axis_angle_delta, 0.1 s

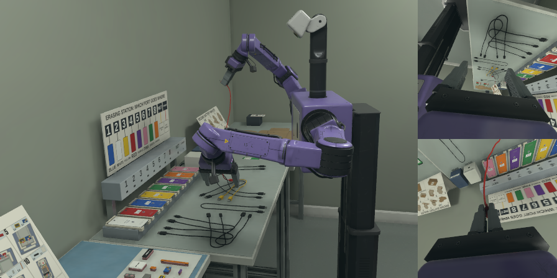R 410 -342 479, 53 -21 -82, 38 93 0, 10. L 398 330 240, -12 -56 -82, 98 -20 0, 84. Base. Camera 316 1574 691, 9 -97 -24, -100 -8 -5

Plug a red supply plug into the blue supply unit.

right position: -2.3 -3.6 3.4; rotation: -0.16 -0.26 0.95 5.0; gripper: 0.0
left position: 0.0 0.0 0.0
base: 0.0 0.0 0.0
